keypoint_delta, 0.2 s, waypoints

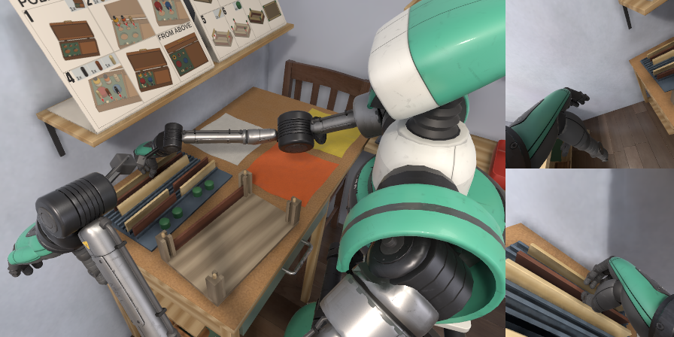R -333 723 831, -12 99 9, -82 -15 55, 13, tips 15 33 124, 21 61 125, 4 61 125, -13 62 121, -28 63 109. L -288 474 316, 0 100 0, 94 0 -33, 96, tips 15 12 123, 21 -106 124, 4 -106 125, -13 -107 122, -28 -104 102. Base. Camera 1585, 0 65 76, 100 0 0

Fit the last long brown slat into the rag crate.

R501506499496499503503500498t500500500m500500500l500501500 B500500500
